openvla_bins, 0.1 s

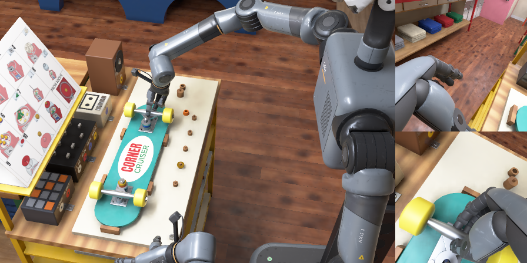R -176 -73 1769, -32 87 37, 17 -33 93, 13, tips 16 32 123, 25 62 124, 6 61 124, -14 43 56. L -153 320 1282, -36 2 93, 80 -51 32, 96, tips 17 13 122, 29 -106 123, 6 -107 125, -18 -107 121. Camera 1313, 1 -69 -72

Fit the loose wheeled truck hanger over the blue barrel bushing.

128 128 128 128 128 128 0 128 128 128 128 128 128 128 128 128 128 128 128 128 128 128 128 128 128 255 128 128 128 128 128 128 128 128 128 128 128 128
